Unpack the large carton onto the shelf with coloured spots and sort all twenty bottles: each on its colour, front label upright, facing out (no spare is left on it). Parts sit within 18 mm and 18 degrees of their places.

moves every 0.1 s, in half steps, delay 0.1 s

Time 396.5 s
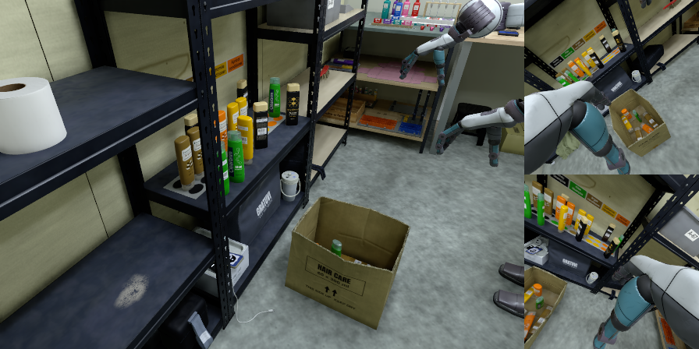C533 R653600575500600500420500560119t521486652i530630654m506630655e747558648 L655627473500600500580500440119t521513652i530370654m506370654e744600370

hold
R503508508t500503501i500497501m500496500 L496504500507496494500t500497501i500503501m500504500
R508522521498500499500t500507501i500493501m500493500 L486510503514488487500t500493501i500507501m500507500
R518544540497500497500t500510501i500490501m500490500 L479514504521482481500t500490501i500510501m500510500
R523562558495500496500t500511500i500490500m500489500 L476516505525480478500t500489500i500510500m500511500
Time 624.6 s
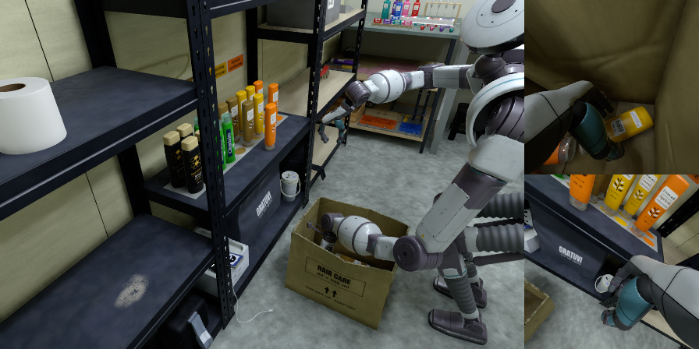C533 R583687612513599493413515546042t521527653i530589655m506589654e702625656 L562809520479595525497474597073t521488653i530396655m506396655e626704446

L499556497
L500548500t500499500i500501500m500501500
L499536502t500497500
L500528500t500499500
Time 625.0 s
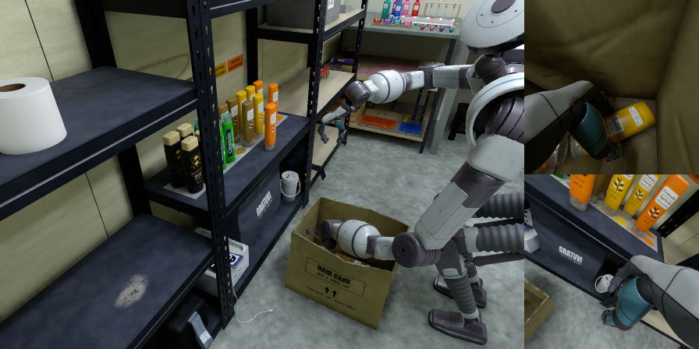C533 R583687612513599493413515546042t521527653i530589655m506589654e702625656 L562819519479594526498473596072t521488653i530396655m506396655e627705451

L500514500t500497500i500502500m500502500
Lt500501500i500500499m500501500
L502504501t500497500i500502500m500503500
Lt500494500i500505500m500506500
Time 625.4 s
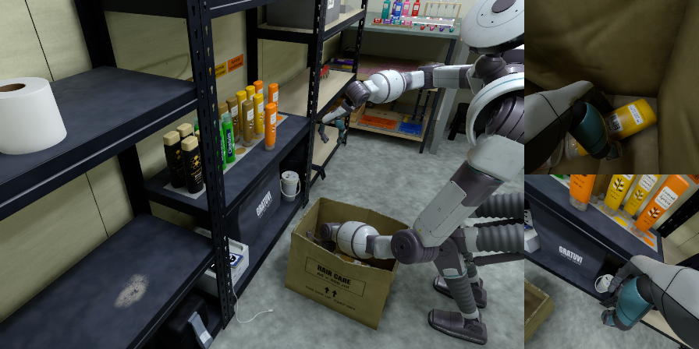C533 R583687612513599493413515546042t521527653i530589655m506589654e702625656 L562822519479594525498474596068t521486653i530398655m506398654e627704453

Lt500491500i500509500m500509500
Lt500490500i500511500m500505500
Lt500494499i500504500m500501500
Lt501480497i500510499m500504499
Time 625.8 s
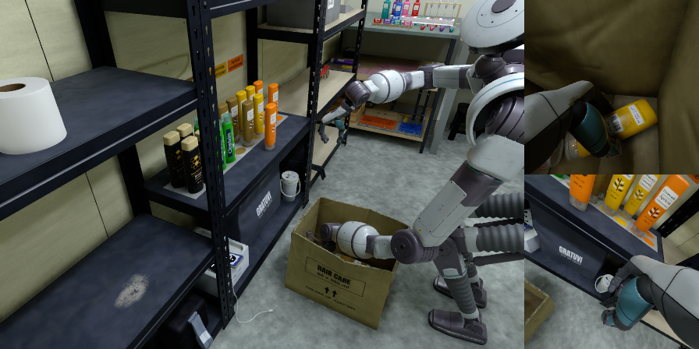C533 R583687612513599493413515546042t521527653i530589655m506589654e702625656 L562822519479594525498474597058t521481654i530402655m506404654e627704453

Lt503468493i500519497m500509498
L500502500500500500500t503468492i499521496m500510497
Lt503465491i499525495m500515497
hold
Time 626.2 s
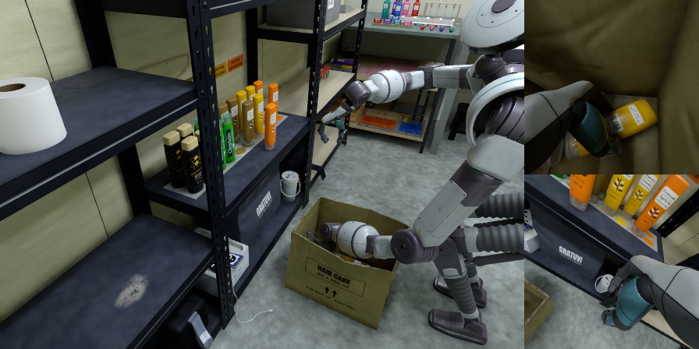C533 R583687612513599493413515546042t521527653i530589655m506589654e702625656 L562822519479594525498474597055t521478653i530403655m506403654e627704454

hold
Lm501513497
hold
L500494500t503467492i500521496m501511497
L500482500t502468493m500511498e495498487
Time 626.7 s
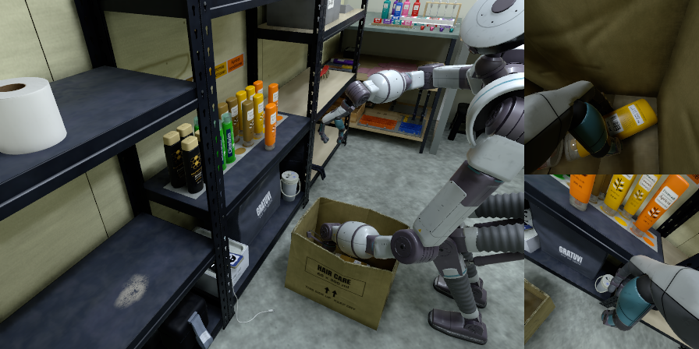C533 R583687612513599493413515546042t521527653i530589655m506589654e702625656 L562822519479594525498474596055t521479653i529404654m506405654e627704453

L499470502t502469493i500520497
L497462501t502470493
L500460500t502471494i500519497m500510498
L502462496500502500500t502472494i500518497
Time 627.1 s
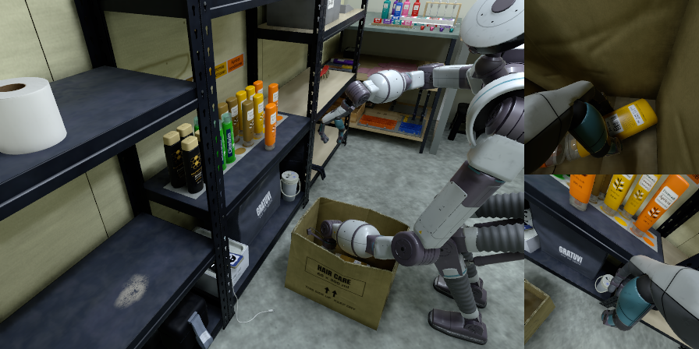C533 R583687612513599493413515546042t521527653i530589655m506589654e702625656 L562817519479594525498474596055t521479653i530404655m506405654e626704450

L504466495502506501500
L509466495501510503500t502473494
L511462494501514503500e522506459
L513456490503520503500e529506454
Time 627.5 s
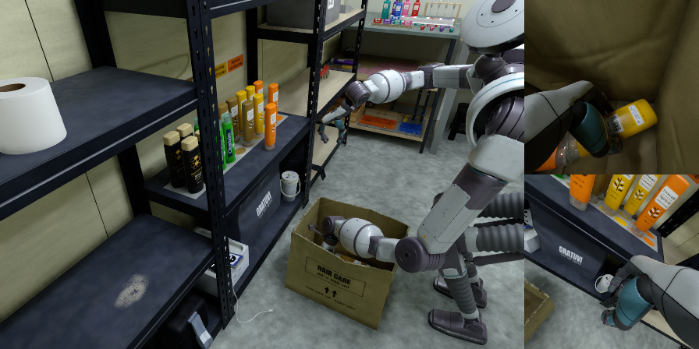C533 R583687612513599493413515546042t521527653i530589655m506589654e702625656 L563810519479594526502473596055t521479653i530404655m505405654e628705443

L516444487505526504500t502471494e522500433
L517428486504532506500e507490414
L523412486506542507500e495482395
L525396487510552507500e486470381
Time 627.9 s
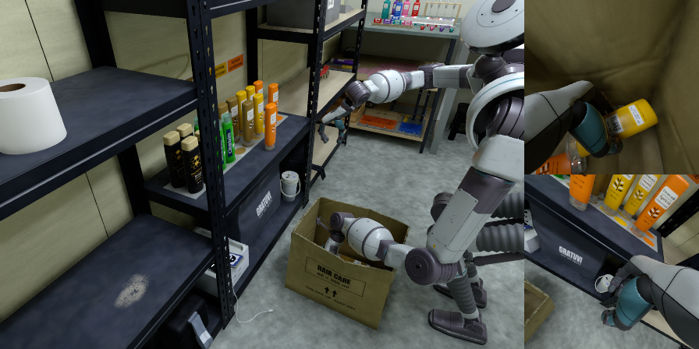C533 R583687612513599493413515546042t521527653i530589655m506589654e702625656 L567799517481593532520472594055t521479653i530404655m505405654e632705430

L522386490512556507500e473460380
L516382498513558506500e460452389
L508386508514554504500e452448408
L498394514514550502500e448448428
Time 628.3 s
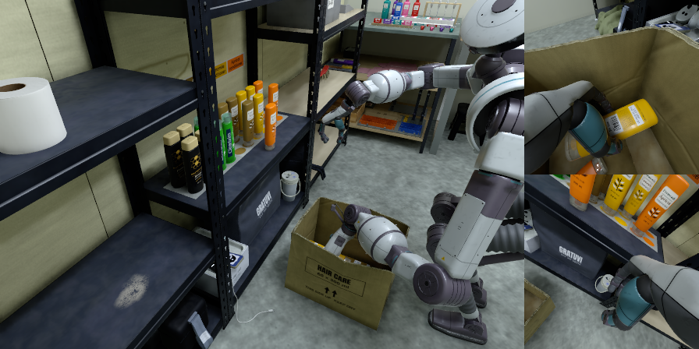C533 R583687612513599493413515546042t521527653i530589655m506589654e702625656 L572776515491590544555468577055t521479653i530404655m505405654e627697407

L491396520513548499500e445448441
L485390526513548499500e436444451
L478390530515546500500e435444459
L478398530516542498500e437446469
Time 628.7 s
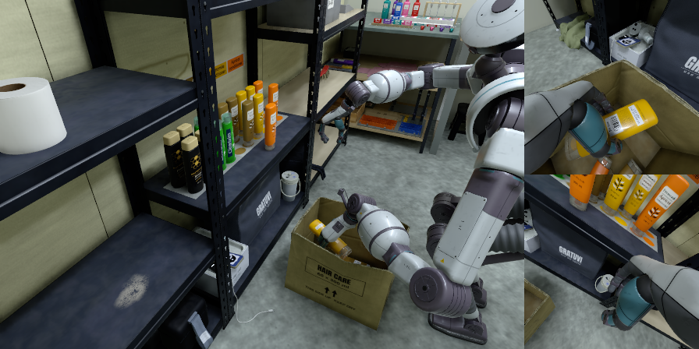C533 R583687612513599493413515546042t521527653i530589655m506589654e702625656 L572754519507585552578463551055t521479653i530404655m505405654e616687394

R496492494501496503500 L473400532516540498500e439448476
R488474486502486505500 L465390537518542499500e432442482
R478450471502476510500t500497500i500503500m500503500 L459382539520544500500e428436484
R466430457500464515500 L453380539520544500500e429434487
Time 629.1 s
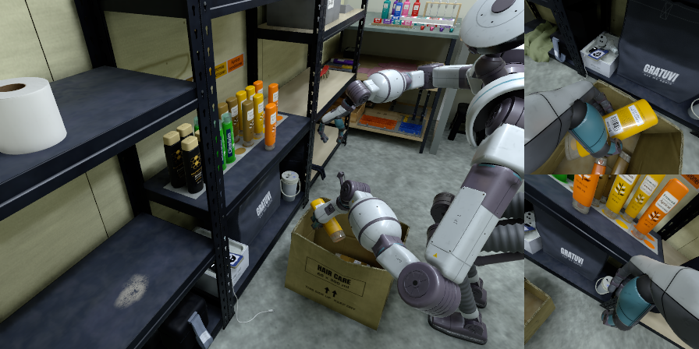C533 R582685611512599494411513543042t521527653i530589655m506589654e702625656 L568733526523580556589459522055t521479653i530404655m505405654e603676389

R457414442500454520500i500503500m500503500 L449380537522542501500e435436489
R450402435499450523500t500496500i500504500m500504500 L444380535526540500500e440436492
R447398431498448525500t500497500i500503500m500503500 L443382532529538499500e446440494
R447398431497448527500t500496500i500503500m500503500 L438382528531538498500t504470494i499519497e451444498
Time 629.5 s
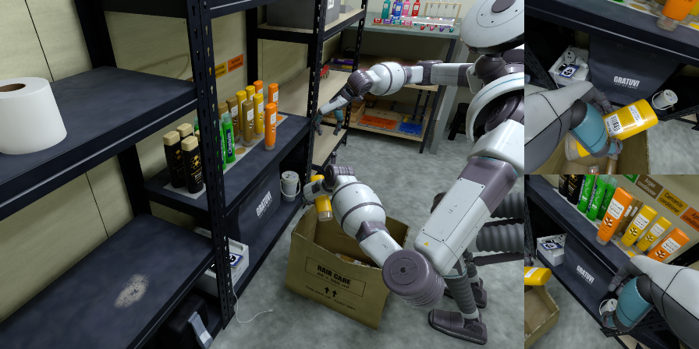C533 R573668600500600497401501514049t521523653i530593655m506593654e698620657 L559709534540572557590459488055t521479653i530404655m505405654e590663387

R449398430494448528500 L436384527534536497500e456454505
R453396432492448529500 L434384526536534498500e461464514
R453396432491450531500 L437386525539534495500
R455398433488450532500 L437384525540536493500
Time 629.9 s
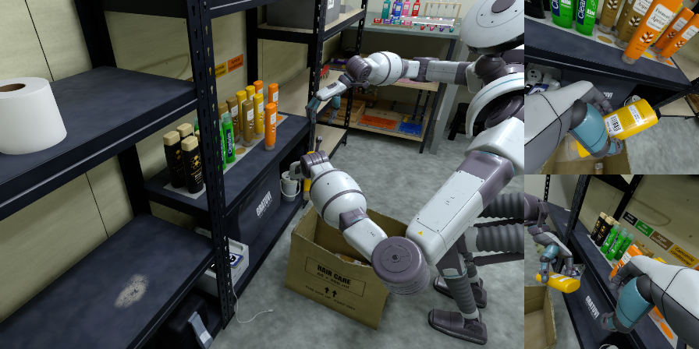C533 R562647585483598492404482477055t521520653i530596655m506596654e691617657 L549685539556559558583464457055t521479653i529404655m505405654e581653388

R454400430486452533500 L437386525543536490500
R451406431484456532500e449504487 L440386524547536487500
R452418434484464528500 L451398523544532484500
R456430440485470524500 L463416519537528485500
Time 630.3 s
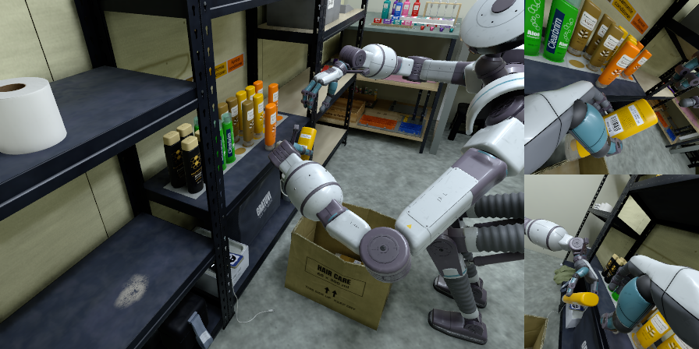C533 R552626570467591476424459450056t521520653i530596655m506596654e682616655 L537662544574539555566477428055t521479653i529404655m505405654e575656399

R467450451488478519500 L478440515529520488500
R477468468491486511500 L487462510518514493500
R486484481493492506500 L493478506511506496500
R495492491 L497490503503502497500
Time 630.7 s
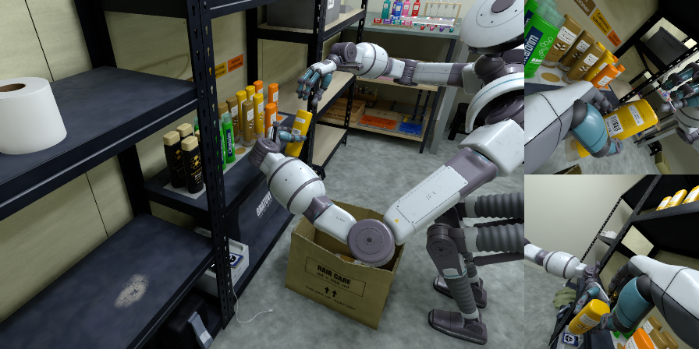C533 R544614560461584463439446442056t521520653i530596655m506596654e672619651 L532648547585521549552489415055t521479653i529404655m505405654e572660413

hold
hold
hold
hold
R497506497503498499500
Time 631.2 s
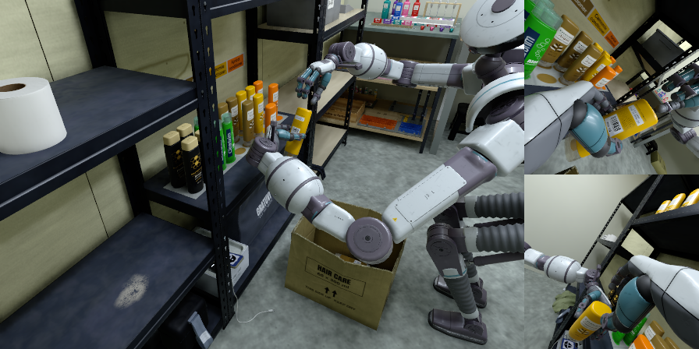C533 R543613558461583461440444442056t521520653i530596655m506596654e670620650 L532647547585519548551490414055t521480653i529404655m505405654e572660415

R492512492504494500500
R488528488
R487542486e491514492
R487548486
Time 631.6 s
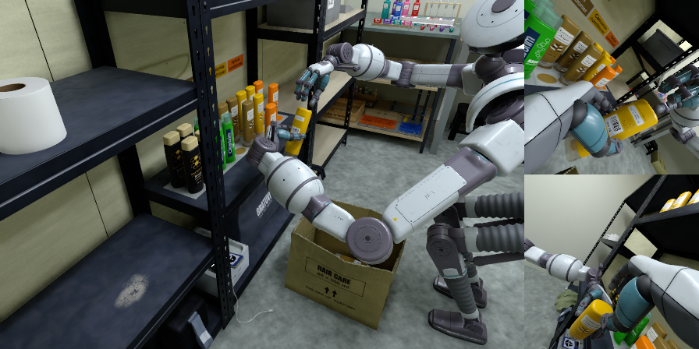C533 R542616557462584462442446440056t521520653i530596655m506596654e668622649 L532647547585519548551489414055t521480653i529404655m505405654e572660415

R488540488500500500500t500503500i500498500m500498500
R489536489t500505500i500495500m500495500
R492526492t501509499i500494499m500497499
Rt500501500i500499500m500499500
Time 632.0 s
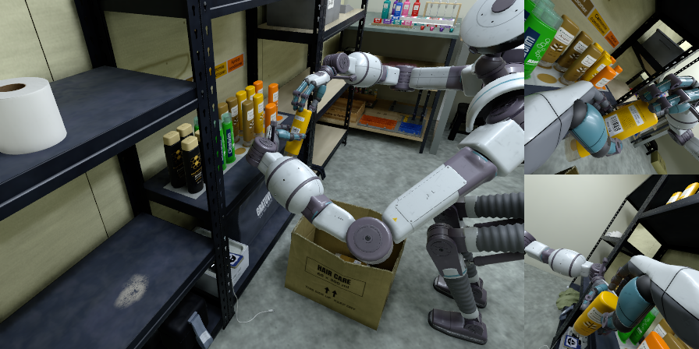C533 R539625555462584461442446439051t521522653i530594655m506594654e667625647 L532647547585519548551489414055t521480653i529404655m505405654e572660415

R499502497t500500501i500498500m500499500
Rt500508499i500493499m500496500
Rt501521496i500485497m500492498
Rt500499500i500500501m500500501
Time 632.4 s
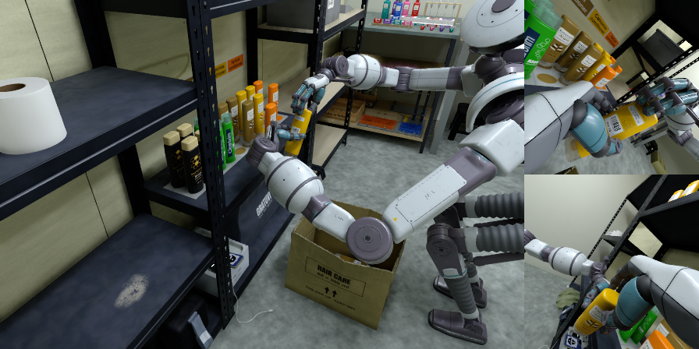C533 R539627554462584461442446439044t522526653i530589654m506591654e667626647 L532647547585519548551489414055t521480653i529404655m505405654e572660415

Ri500503501m500499501
Rt500495501m500497501 Lt503471494
hold
Rm500495500
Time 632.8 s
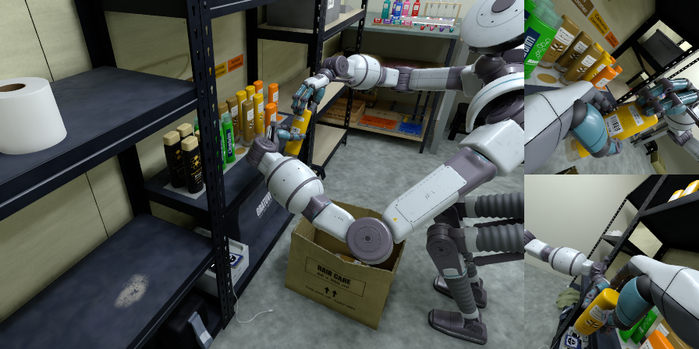C533 R539627554462584461442446440042t521526653i530588655m506588655e667626647 L532647547585519548551489414055t521480653i529404655m505405654e572660415

Rt500510499i500494499m500498500
Rt502523495i500485497m500495498
Rt500501500i500497500m500498500
Rt500507499i500497499m500497499
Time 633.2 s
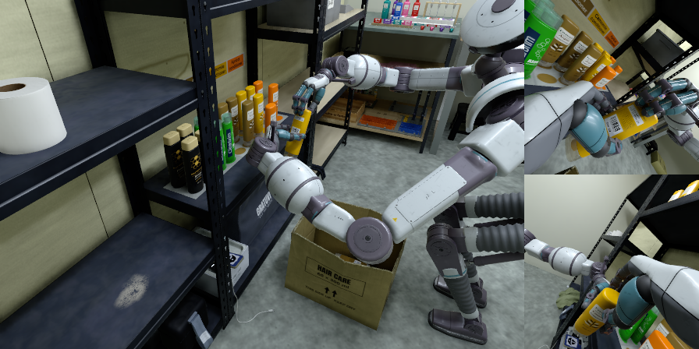C533 R539627554462584461442446439034t521529653i530585654m506584654e667626647 L532647547585519548551490414055t521480653i529404655m505405654e572660415

Rt502520495i499488497m501493498
Rt503534490i499481494m501489496
Rt503535489i499480494m501488496
Ri500479494
Rm500488496
Rt503532490i500481494
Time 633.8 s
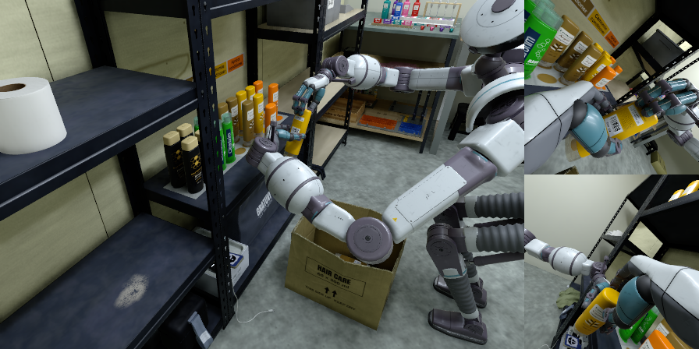C533 R539627554462584462442446439032t521530653i530584654m506583654e667626647 L532647547585519548551490414055t521480653i529404655m505405654e572660415

Rt503529491i499483495m500489496
Rt503527493i499484496m501491497
Rt502524493i499486496 Lt502478496i500514498m501508498
Rt502523494i500487496m500492497 Lt501492499i500505499m500503499
Rt502521495i500488497 Lt500501500i500499500m500499500
hold
Li500499500m500499500
Lt501500500i500499500m500499500
Lt501502500i500497500m500497500
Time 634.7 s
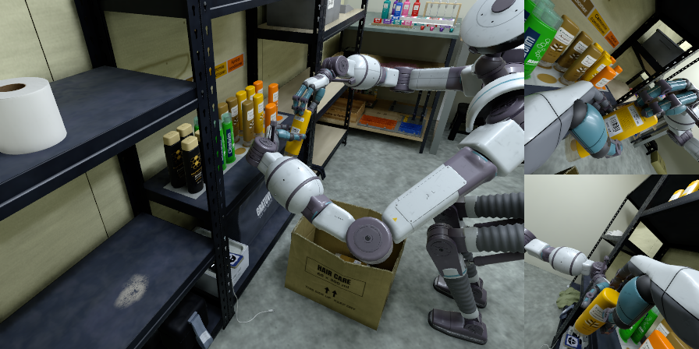C533 R539627554462584462442446439033t521530653i530584654m505583654e666626647 L532647547585519548551489414059t520482653i529402655m505403654e572660415

Lt501507500i500493500m500493500
Lt501509500i501491500m500491500
Lt500506500i501495500m501495500
Lt500502500i501500500
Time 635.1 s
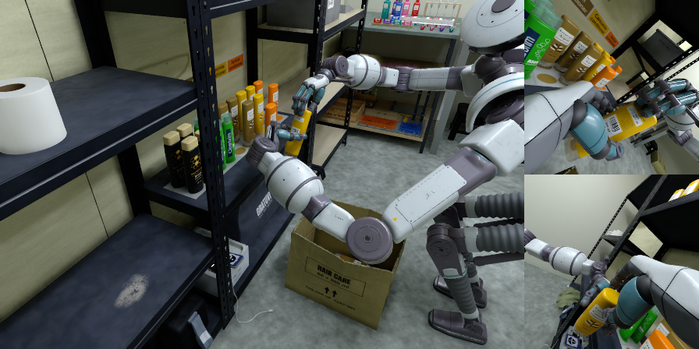C533 R539627554462584462442446439033t521530653i530584654m505582654e666626647 L532647547585519548551489414074t521489653i529394655m505395655e572660415

Lt500499500
L499500497
R502498501 L484496491
L468494482
L457490477
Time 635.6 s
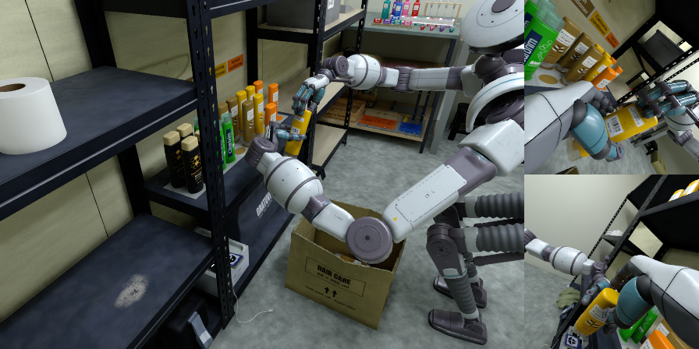C533 R539627554462584462442446439033t521530653i530584654m505582654e667626647 L530646546585519548551489414074t521489653i530395655m506395655e572660415

L456490475
L464492473497498507500
R501498503500502500500 L473500471493494517500
R498496519504508495500 L485506465486490529500
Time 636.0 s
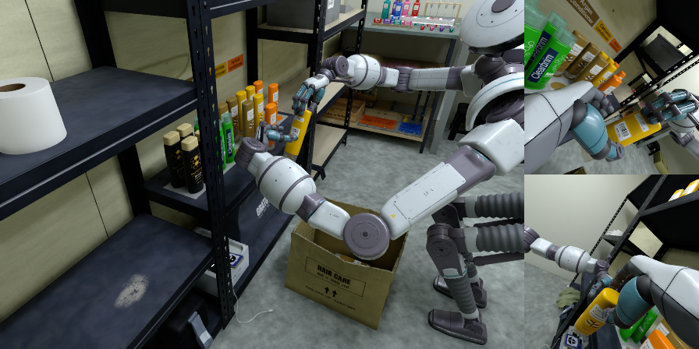C533 R539627554462584462441446439033t521530653i530584654m505582654e667626647 L521645541584523549552490415074t521489653i530395655m506395655e569657415

R496496540507514490500 L491510459479486539500
R491496568509526484500 L496514455474482545500e504450415
R483500591511536479500 L498520454471480548500
R472496610512546477500e507440518 L496520453471480548500
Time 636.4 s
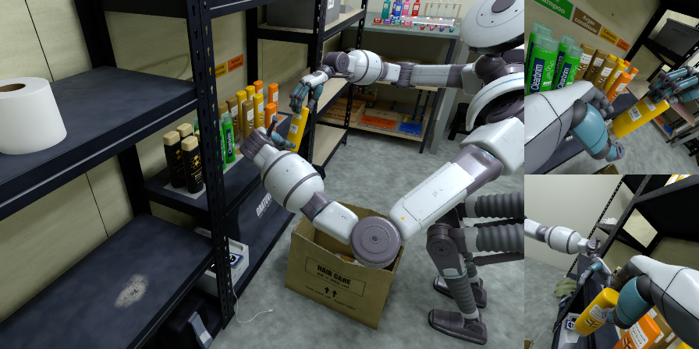C533 R537628565465589471429455446033t522530653i530584654m505582654e668622649 L519649532568552551563493423073t521489653i530395655m506395655e570650402

R463498617512554477500 L494520454469482548500
R459498615510556476500 L490522452468480545500
R460498609508554477500t501522494m501493498 L486522451468480545500
R460496609508554475500 L487524449466478544500
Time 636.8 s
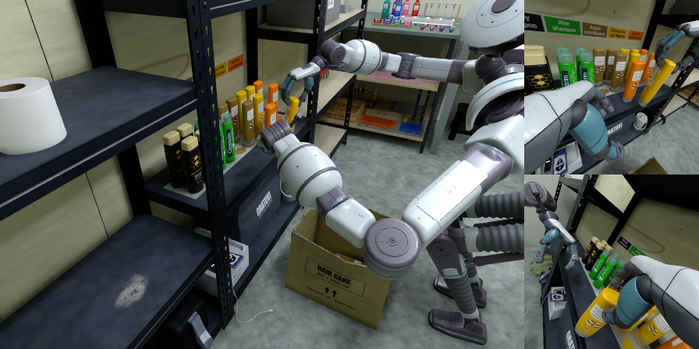C533 R530628589475596488408472474033t522530653i530584654m505582654e668611652 L516655522539581544575500433073t521489653i530395655m506395655e572639387

R459496611507556473500e457456488 L489526450464478543500
R454494613503558473500e447454482 L492528453463478541500
R447496612501558477500t502523494i499487496m500492497e441462475 L494530454464476539500
R440504598502552486500e440472472 L493526460469478532500
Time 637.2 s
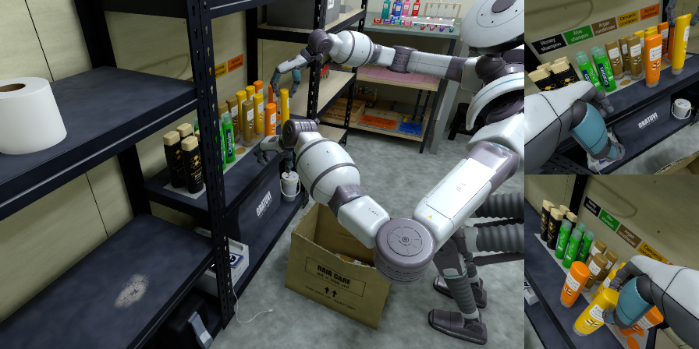C533 R522628612491600497401491512033t521530653i530584654m506583655e660603649 L512661511507597524583508445073t521489653i530395655m506395655e575632379

R436510584504546495500 L494522467474482526500
R435514561508538506500t502524494 L494514478481488518500
R436516542512530512500t502525493i500486496m501492497 L497508486489492511500
R449514522512518514500 L501504494496496505500
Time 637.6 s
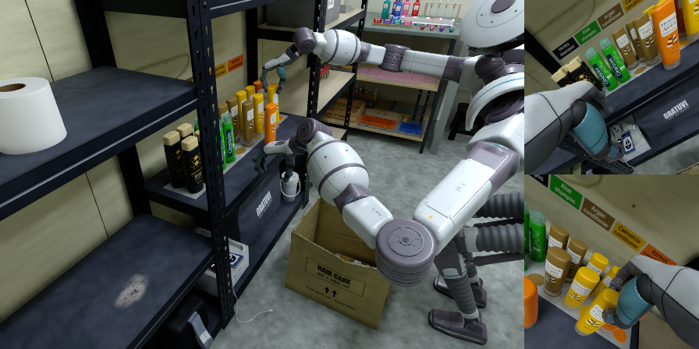C533 R509630628493600502409493541033t521530653i529584654m505582654e648600643 L510665504488599509587515453073t521489653i530395655m506395655e575632378

R466510507509508510500
R485504500506504507500
hold
hold
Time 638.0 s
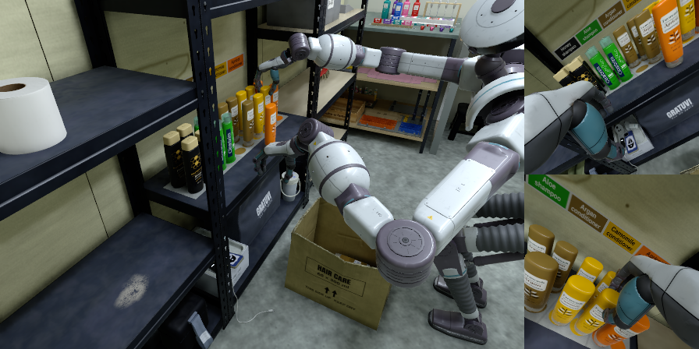C533 R503632631487599507413485547033t521530653i530584654m506582654e644602640 L510665504487599507587515454073t521489653i530395655m506395655e576633378

Rt502526493m500491497
R500500500
R500506500e504498502
R501512498501498503500e505500504
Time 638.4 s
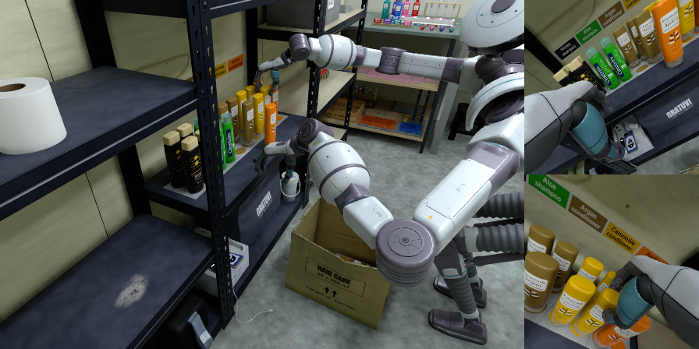C533 R503632631487599508413485547033t521530653i530584654m506582654e644602640 L510665504487599507587515454073t521489653i530395655m506395655e575633378

R501512498 L500500500
R501510498t502520495i500489497m500494498
R500504500t500507499i500496499m500498499
Rt500499500i500501500m500501500
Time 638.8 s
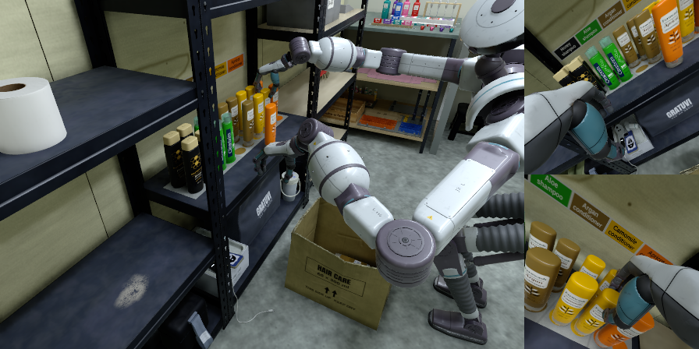C533 R503635630486599508413483546034t521529653i530584654m505583654e645603641 L510665504487599507587515454073t521489653i530395655m506395655e575633378

hold
Ri500501500m500501500
Rt500499500m500501500
Rt500497500i500503500m500503500
Rt500496500i500505500m500507500
Ri500505500m500506500
Rt500499500
